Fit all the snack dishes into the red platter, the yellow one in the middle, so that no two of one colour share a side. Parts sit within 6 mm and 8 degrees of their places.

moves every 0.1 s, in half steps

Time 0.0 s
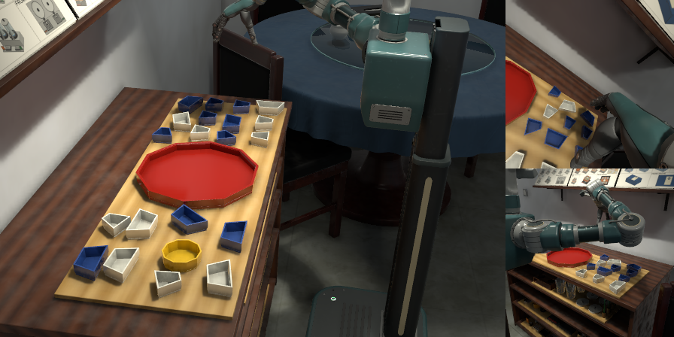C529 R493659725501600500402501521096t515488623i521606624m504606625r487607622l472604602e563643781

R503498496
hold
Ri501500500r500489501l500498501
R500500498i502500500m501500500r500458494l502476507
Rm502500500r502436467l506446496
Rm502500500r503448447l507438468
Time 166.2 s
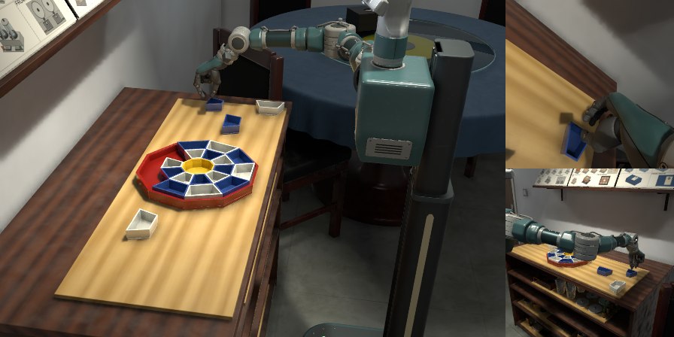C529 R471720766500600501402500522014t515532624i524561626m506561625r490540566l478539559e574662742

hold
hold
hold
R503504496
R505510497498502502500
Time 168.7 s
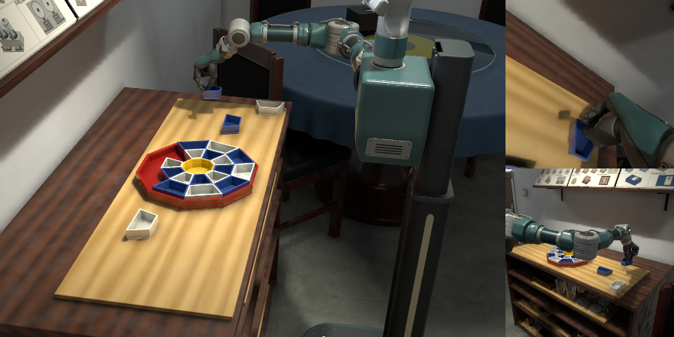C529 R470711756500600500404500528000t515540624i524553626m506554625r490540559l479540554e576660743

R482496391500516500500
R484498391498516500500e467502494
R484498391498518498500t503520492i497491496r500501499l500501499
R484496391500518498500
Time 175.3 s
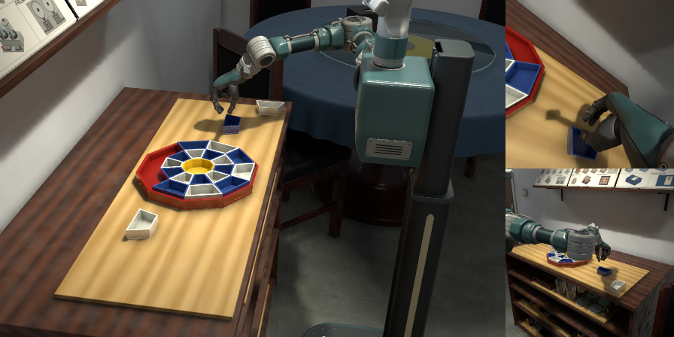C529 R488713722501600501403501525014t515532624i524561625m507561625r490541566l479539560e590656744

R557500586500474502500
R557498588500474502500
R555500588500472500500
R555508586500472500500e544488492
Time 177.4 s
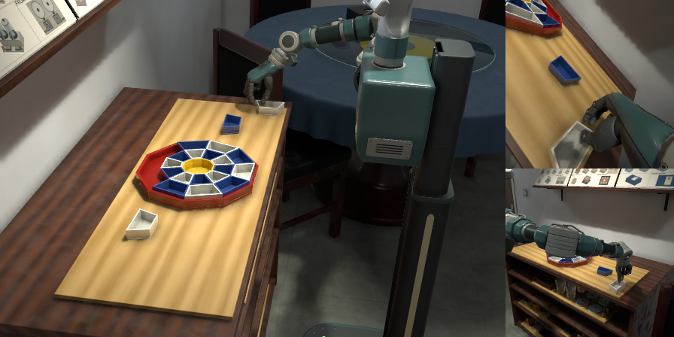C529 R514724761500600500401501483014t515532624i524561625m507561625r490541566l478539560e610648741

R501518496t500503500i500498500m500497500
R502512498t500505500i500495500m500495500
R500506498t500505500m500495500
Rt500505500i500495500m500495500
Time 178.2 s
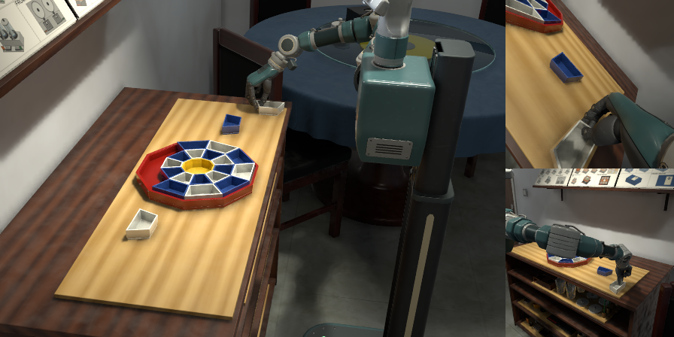C529 R514726761500600501401501483001t515538625i524554626m506554626r490541566l478539560e609649741

R502498498t502518492i498493496m499492495r500500497
R502488498t502520491i498491496m499491494l501500497
R503474496t502520492i498490496m499490495r500500497l501500497
R501452494t502519492r500500497
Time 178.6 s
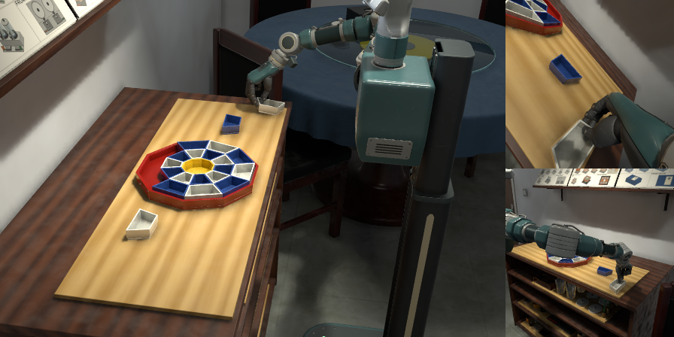C529 R514723761501600501401501483000t515540624i523554625m506553625r490541562l479539556e610648741

R496438489500498500500l501500498
R483436472500492500500t502520492r500500497l500500498
R468446451500488498500
R454466432501482496500r500501497l500500498
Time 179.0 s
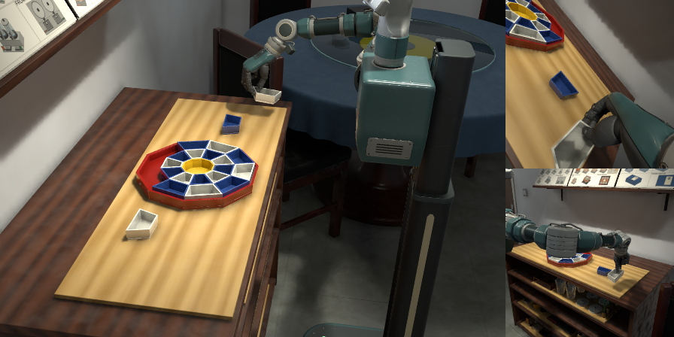C529 R510712756501600501402501478000t515540624i523554625m506553625r490540560l479539554e610648741

R444484418501478496500
R439494411500476498500r500501498l500501498
R440496409500476498500
R439498411501478496500
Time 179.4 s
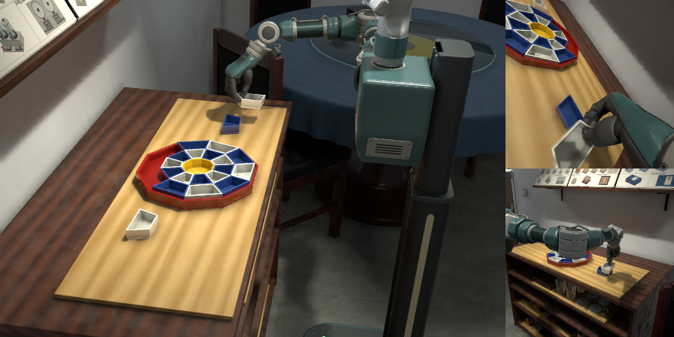C529 R496710736503600501408503460000t515540624i523554625m506553625r490541557l479540552e599652743

R439498411501478496500r499501499l500501499
R440498409502476498500
R442496410502476498500
R442496410502478498500
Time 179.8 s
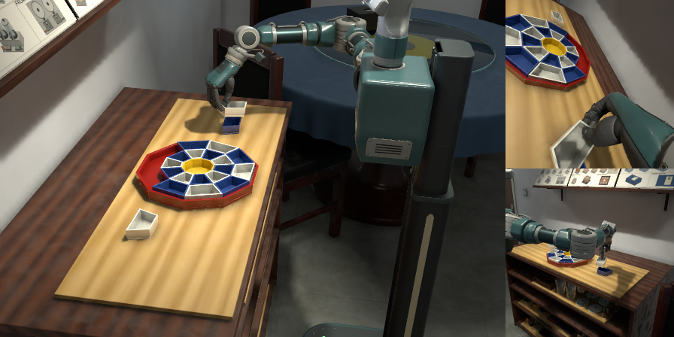C529 R483710717505600504417506445000t515540624i523554625m506553625r490542556l478541551e582658744

R441498412502478498500e411518485
R439498411502476498500e412510481
R439498411502476498500
R442498410502478498500
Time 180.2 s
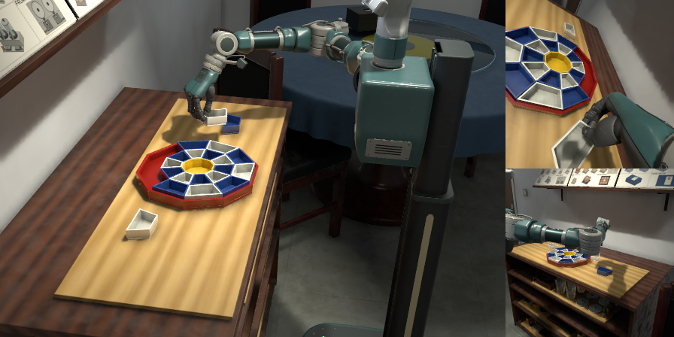C529 R469710698506600506428508431000t515540624i523554625m506553625r490542556l478541551e562661740

R442498410502478498500
R442496410502476498500
R441498412502476498500
R441500412502478498500
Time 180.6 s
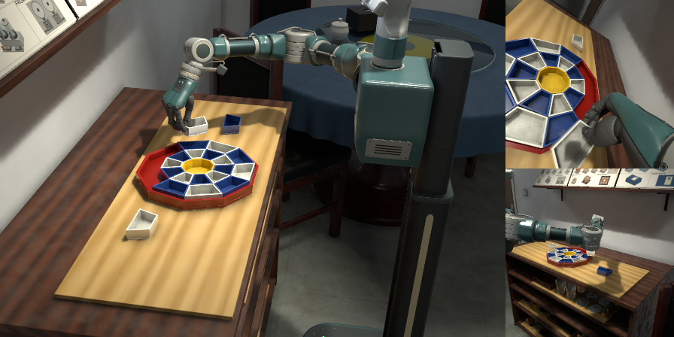C529 R456710680507599508441511420000t515540624i523554625m506553625r490542556l478541551e542663730

R443504412502478498500e413502433
R448508419502478500500e427500435
R456514431504482501500
R470512452502488500500
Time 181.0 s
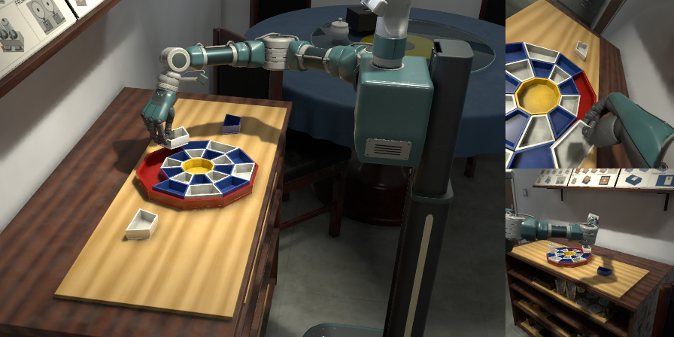C529 R445713664506599511453513413000t515540624i523554625m506553625r490542556l478541551e526664716

R481506470502492500500
R492502486t501520492m500492496r500501499l500501500
hold
hold
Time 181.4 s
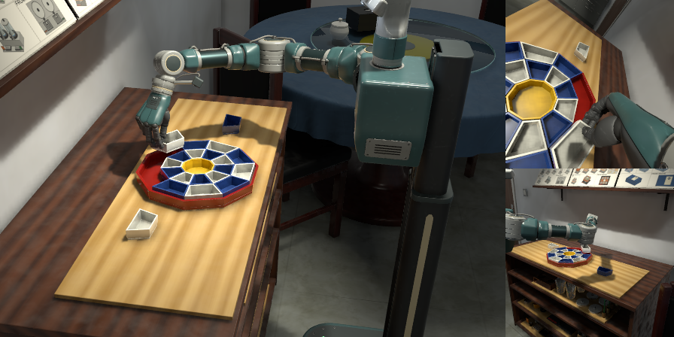C529 R443714662506599512455513411000t515539624i523553625m507553625r490543556l478542551e523664712

hold
hold
R498508500498498498500
R496518501499498496500
R496522501
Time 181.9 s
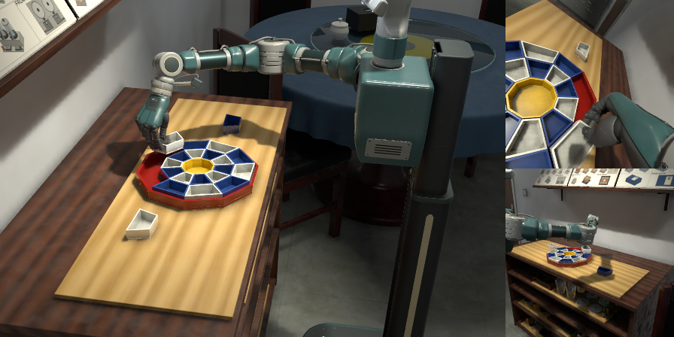C529 R443716662507599511456513411000t515539624i523553625m507553625r490543556l478542551e522666711

R500518498
R502518498
R502520498
R502520498
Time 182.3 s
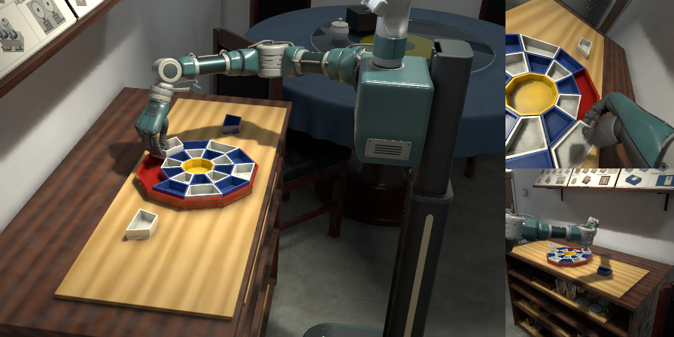C529 R442720662507599511456513411000t515539624i523553625m507553625r490543556l478542551e522668710

R503518496
R502514498500498500500
R502510498
R502506498
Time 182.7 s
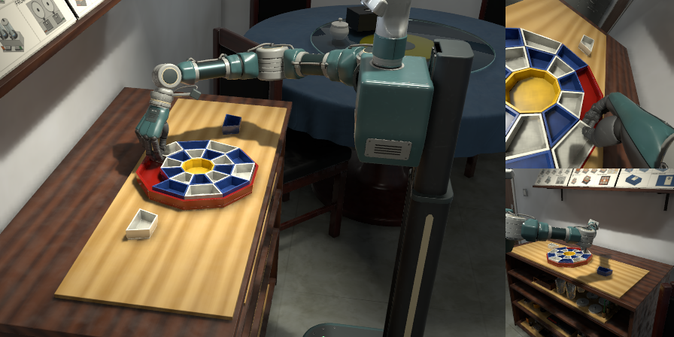C529 R442724662507599511457513411000t515539624i523553625m507553625r490543556l478542551e522670710

hold
Ri498492497
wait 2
Rt500511496i500496498m499496498
R502498498t501500500i501500500m500499500
Rt500499500i500501500m500501500
R503494496t500498500i499502500m500502500
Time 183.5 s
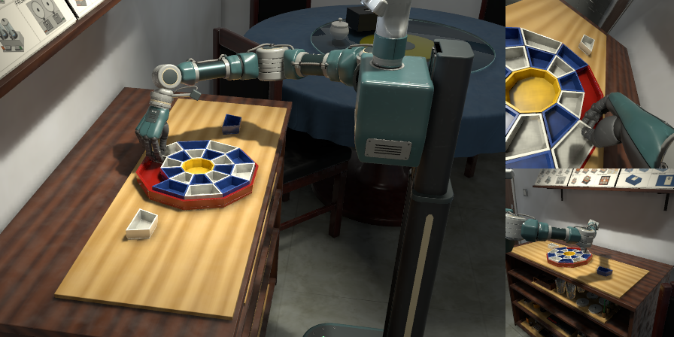C529 R442724662507599511457513411001t515538625i524554625m507554625r490543556l478542551e522670710

R503488496t500499500i500502500m500502500
R504476499t500498500i500503500m500503500
R511462508500496500500t500495500i500505500m500506500r500499504l501498502
R521452520500492502500t500496500l500499503e512476523
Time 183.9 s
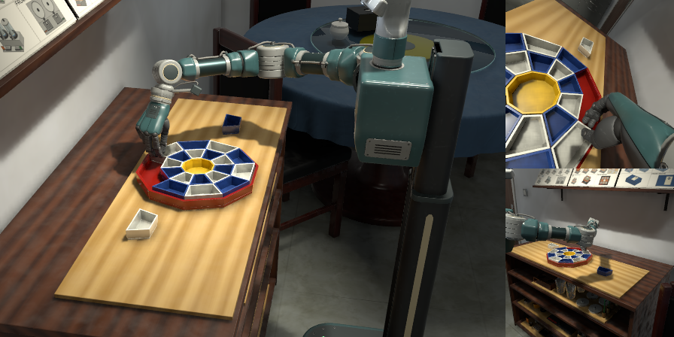C529 R443720663507599511458513410007t515535625i523558625m507557625r490543556l478542551e523668711

R541458542498486502500m499504500r500498507l501498505e529482540
R561472564496478501500l500499503e547492554
R573486579496472501500i501501500r500500503l500500502
R576494581496472501500r500500502l500500502
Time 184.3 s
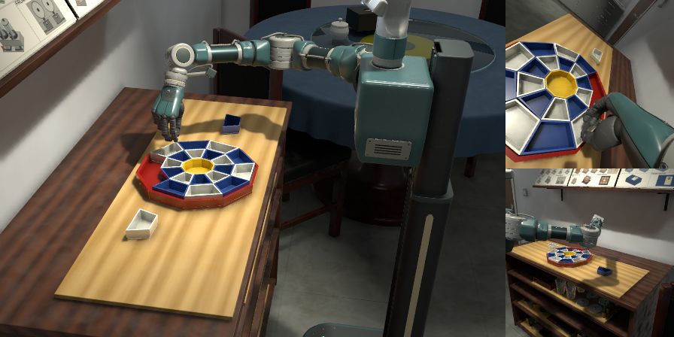C529 R454713676504599510472510405013t515533625i523561625m506561625r490541563l478540556e533665722

R578500582496472501500r500500502
R578502584494470501500
R578502584494470501500r500500502l501500502
R576502583496470499500r500499501e559494533
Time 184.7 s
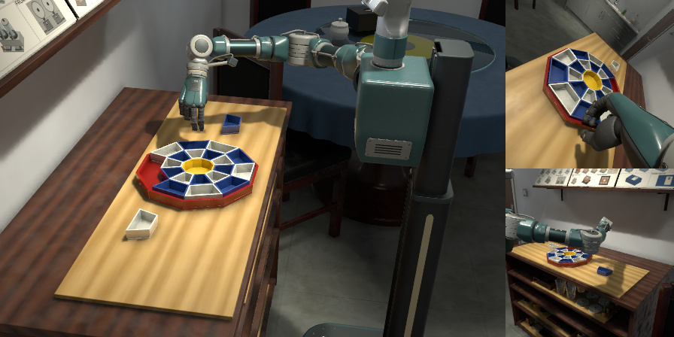C529 R471713694500600506492506400014t515533625i524561625m506561625r490541565l478540558e548666732

R578508584496470499500e558494529
R576516581494470499500l500499501e556498525
R569526576494472499500e545500519
R557528564496478499500
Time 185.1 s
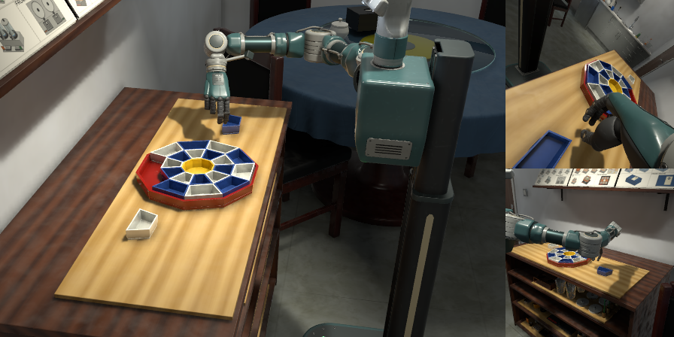C529 R485715709499600502511502401014t515533625i524561625m506561625r490540566l478539559e560665738

R543524545498484498500
R528514526500490498500
R512506510
R504500501500498500500
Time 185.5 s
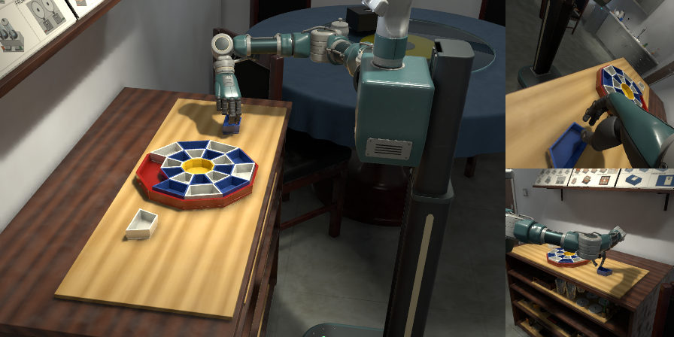C529 R493720718500600500522500402014t515533625i524561625m506561625r490540566l478539560e564665739

hold
R502498498
R502500498
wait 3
R503504496
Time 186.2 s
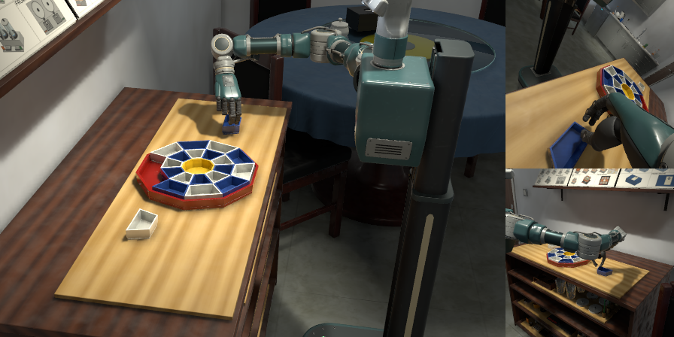C529 R493720718500600500522500403014t515533625i524561625m506561625r490540566l478539560e563666739

R503510496
R503516496500502500500
R503520496
R503520496
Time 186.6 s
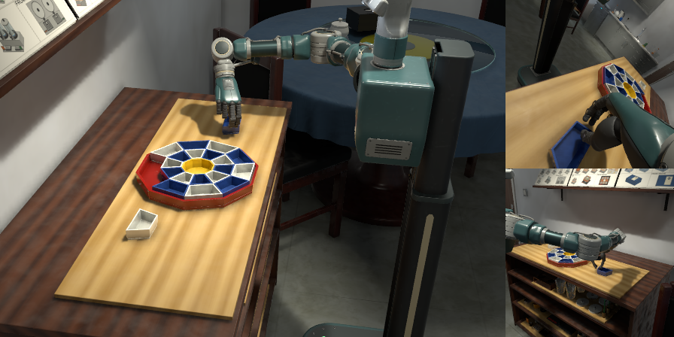C529 R493723718500600500522500402014t515533625i524561625m506561625r490540566l478539560e564667739

R502518498t500503500i500498500m500497500
R500512498t500505500i500496500m500495500
R500506498t500505500m500495500
R503502496t500505500i500496500m500495500
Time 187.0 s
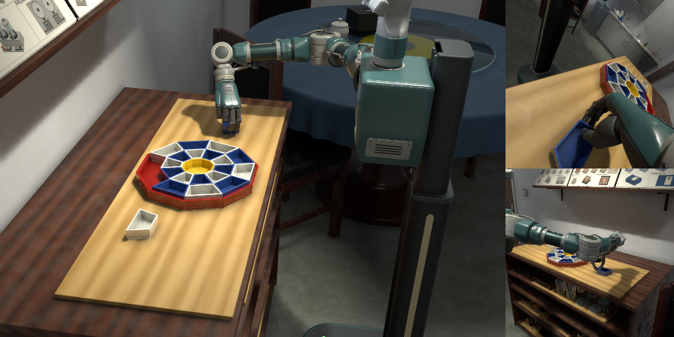C529 R493726718500600500522500402006t515536625i524558625m506557625r490540566l478539560e563668739

Rt500505500i500496500m500495500
Rt500505500i500496500m500495500
Rt500500499i499495500m500500499
Rt500506498i499499499m500497498
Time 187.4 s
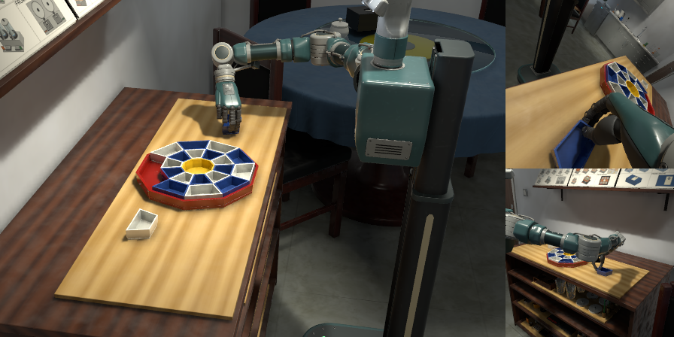C529 R493727718500600500522500402001t515538625i524555626m506555626r490540566l478539560e564668739

Rt501513495i498496498m499494497r500501498l501500498
R502488498t502521492i498493497m499491496r500500497
R500474498t502522491i498491496m499490495l501501497
R499454496r500500497
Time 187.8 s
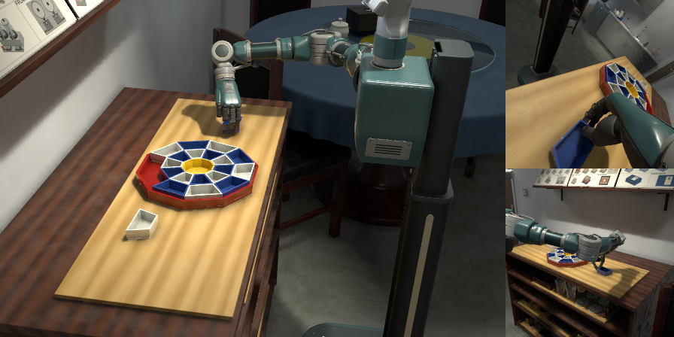C529 R493724718500600500522500402000t515540624i523555625m506554625r490540563l479539558e564667739

R496438489t502521492r500500497l501501497
R485436471502500500500
R469446449r500500497l500500498e467488490
R452466428504502499500l500500498e446492482
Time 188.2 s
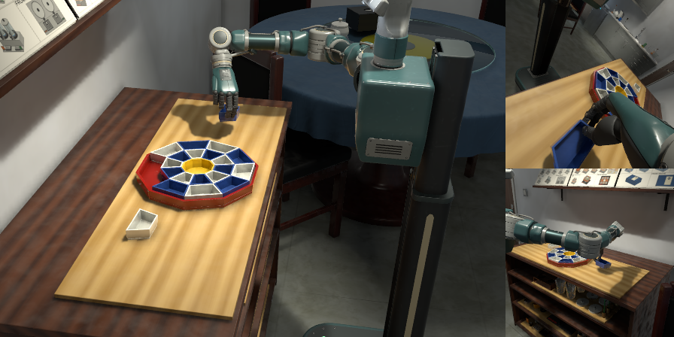C529 R489712713500600501521501402000t515540625i523554625m506554625r490540560l479540555e560664738

R441484412504502501500
R438494405504502501500r500501498l500501498
R438496405506502501500
R438498407506502503500
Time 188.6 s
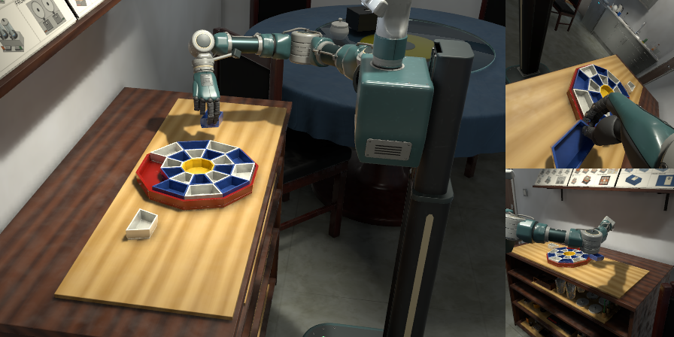C529 R476710694500600504520504402000t515540625i523554625m506554625r490541558l478541552e546665731

R438498407504502503500r500501498l500501499
R438498407504502503500e427500444
R438498405506502501500e428492438
R438496405506502503500m499491496r499502499l500500499e429494432
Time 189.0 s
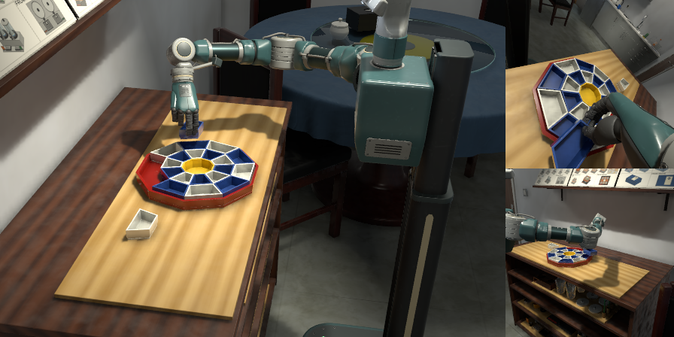C529 R462710674499600508519508402000t515540625i523554625m506554625r490542556l478542551e530665719

R438498405504502503500e434494427
R438500405504502503500
R440504407506502501500
R447510415
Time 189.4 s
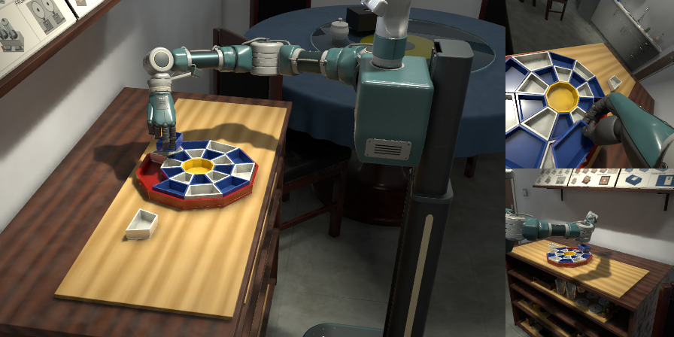C529 R450711657499599510517510402000t515540625i523555625m505554625r489543556l478542551e516664702

R454514428504502503500
R469512449
R481506470502502502500
R492502486
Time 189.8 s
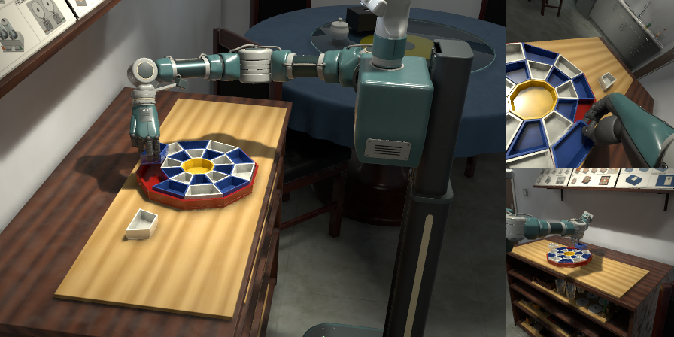C529 R440714643499599512516512402000t515540625i523555625m505554625r489543556l478542551e509664688

hold
hold
hold
hold
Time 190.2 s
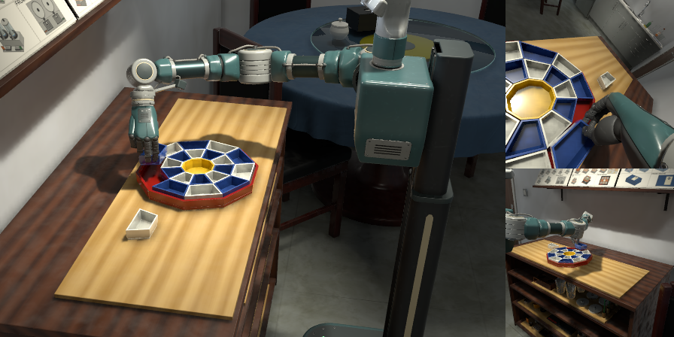C529 R440714643498599512516513402000t515540625i523555625m505554625r489543556l478542551e509664688

R500508498504494501500
R500516498508488501500
R500518498506490501500t501521491
R502516498
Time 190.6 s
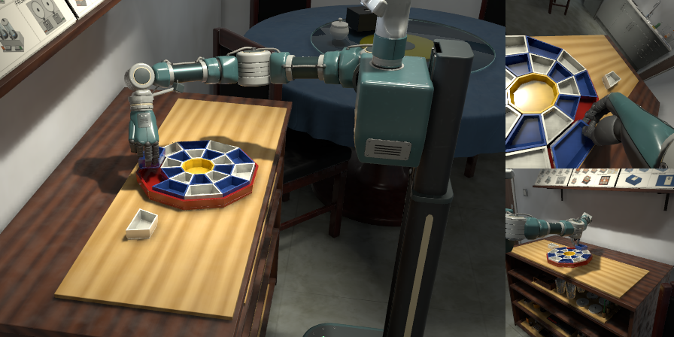C529 R439717643497599515521516404000t515540625i523555625m505554625r489543556l478542551e508664685

R502518498
R502520498
R502520498
R504518499
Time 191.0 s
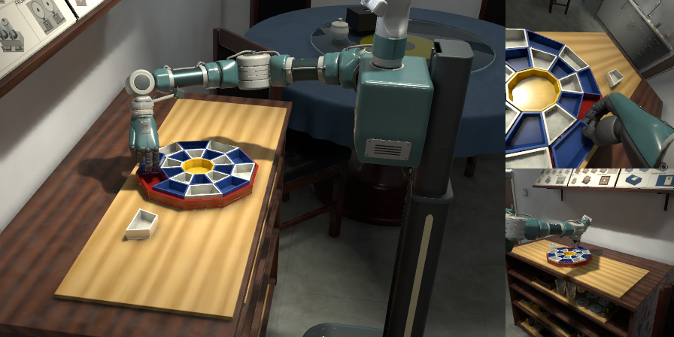C529 R439721643497599515521516404000t515540625i523555625m505554625r489543556l478542551e508667684

R504516499
R504510499
R502506498
hold
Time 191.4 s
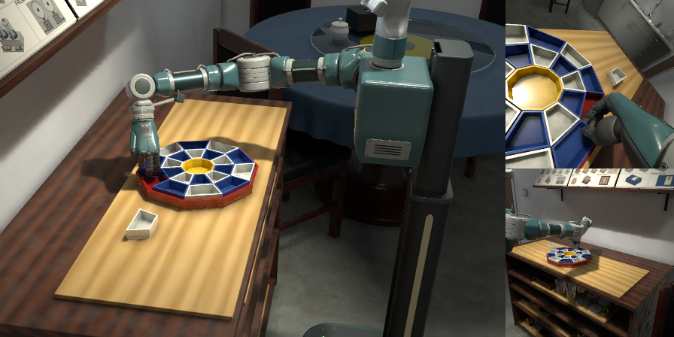C529 R439724643497599515521516404000t515540625i523555625m505554625r489543556l478542551e509668684

hold
Rt500516494i499493498m500493497
R502498498t500505498i500498499m500498499
R502496498t500499500i500501500m500501500
R502494498t500499500i500501500m500501500
R502488498t500499500i500502500m500502500
R503478496t500498500i500502500m500502500e496486497
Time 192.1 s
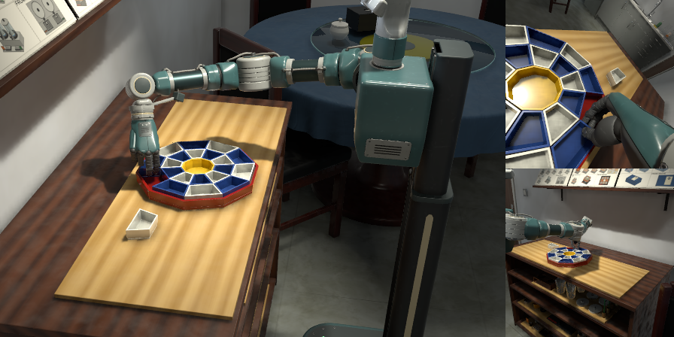C529 R439723643497599515521516404003t515538625i524556625m505555626r489543556l478542551e509668684

R503462493500506500500t500494500i500506500m500506500r500499501l500499501e499476506
R503454486500512500500i500505500r500499502
R502460476498520500500i500503500r500498506l501498505
R500474467498530500500m501501500r500499504l501499504
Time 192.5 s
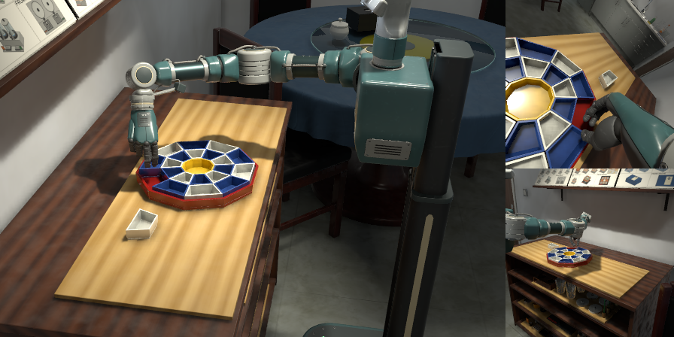C529 R439716641498599515516516402013t515533625i524561625m506561626r490542557l477541552e509663686

R499488463498536500500r500498507l501498504
R499496461496536499500r500499505l501500505
R501500462496536501500l501500504
R499500461498538502500r500500502
